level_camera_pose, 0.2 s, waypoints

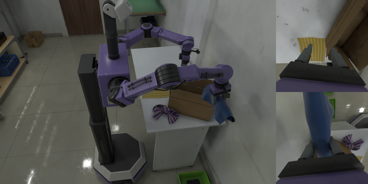R 454 743 731, 21 98 4, -96 21 -18, 50. L 346 820 1166, 0 100 0, -9 0 -100, 64. Base. Camera 1102, -1 68 73, 100 1 0
R614686433521598504404521482050 L586705542500600500491500400064 B500500500

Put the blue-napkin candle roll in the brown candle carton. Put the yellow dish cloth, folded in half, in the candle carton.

R614686433521598504404521482040 B500500510
